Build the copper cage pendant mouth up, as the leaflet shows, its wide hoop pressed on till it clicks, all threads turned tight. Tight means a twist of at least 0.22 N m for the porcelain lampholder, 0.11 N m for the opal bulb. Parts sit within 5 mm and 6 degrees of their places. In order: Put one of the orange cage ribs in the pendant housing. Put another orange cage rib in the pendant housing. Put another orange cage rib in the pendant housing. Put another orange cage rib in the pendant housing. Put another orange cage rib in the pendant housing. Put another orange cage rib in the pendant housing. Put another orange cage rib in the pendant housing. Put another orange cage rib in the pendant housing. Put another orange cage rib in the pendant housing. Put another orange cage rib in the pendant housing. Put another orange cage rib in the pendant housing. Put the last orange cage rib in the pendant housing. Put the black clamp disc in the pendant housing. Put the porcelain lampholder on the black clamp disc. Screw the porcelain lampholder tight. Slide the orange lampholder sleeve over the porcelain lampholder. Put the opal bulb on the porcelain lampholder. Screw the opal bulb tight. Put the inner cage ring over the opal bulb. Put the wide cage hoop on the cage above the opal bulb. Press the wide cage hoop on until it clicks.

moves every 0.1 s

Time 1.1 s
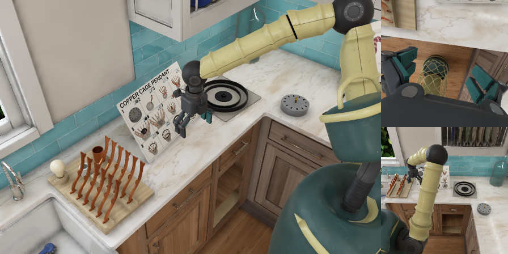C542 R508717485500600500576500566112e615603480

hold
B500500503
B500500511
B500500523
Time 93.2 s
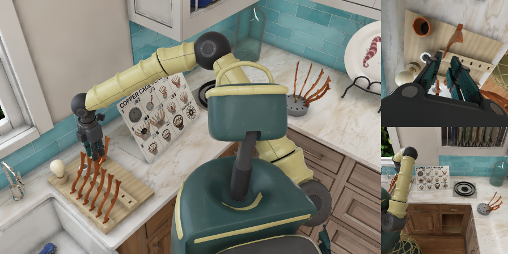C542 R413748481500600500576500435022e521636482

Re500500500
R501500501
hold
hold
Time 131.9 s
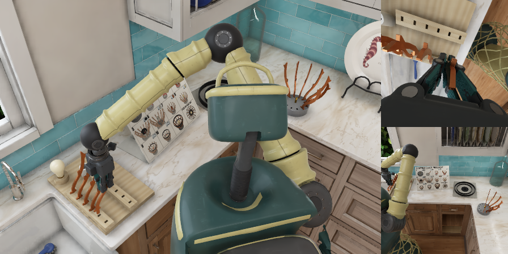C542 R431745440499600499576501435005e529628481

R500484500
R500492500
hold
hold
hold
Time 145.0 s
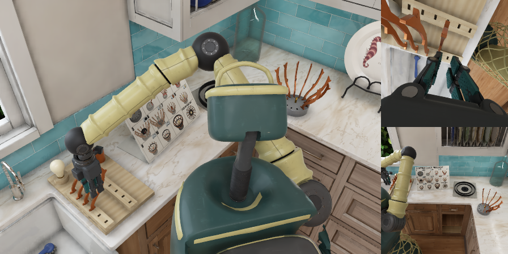C542 R422747437501600500578499437022e520635480

R487505509
R494502505500501501500
hold
hold
hold
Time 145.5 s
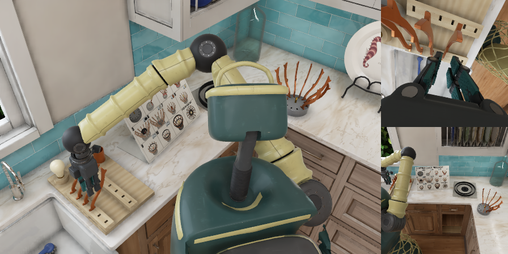C542 R418748439500600500576500435022e518637480

hold
hold
R500501500
hold
hold
R500500500
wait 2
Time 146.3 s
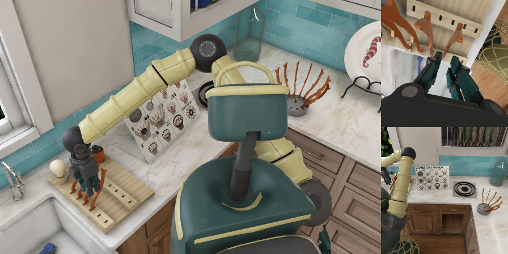C542 R418748439500600500576500435022e518637480

R503502504
R506505508499500500500
R510509512e510506513
R513512515499501501500
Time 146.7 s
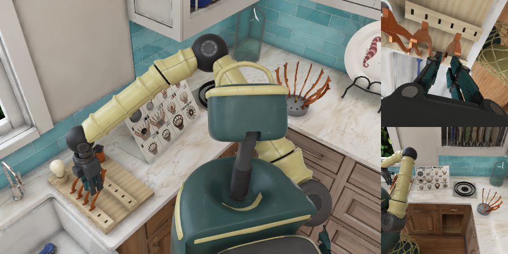C542 R421751442500600499576500436022e520638483

R511510514
R508506508
R504503503
hold
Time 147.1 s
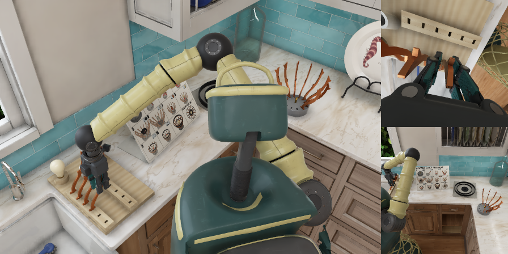C542 R424754446499600499576500435022e523638486

hold
R500500501500500500478
hold
hold
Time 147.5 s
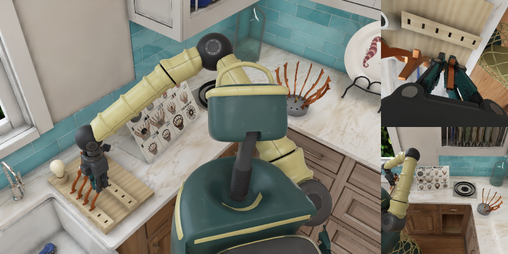C542 R424754447499600499576500435006e523638486

hold
hold
hold
R499493499
R499486499e505496500
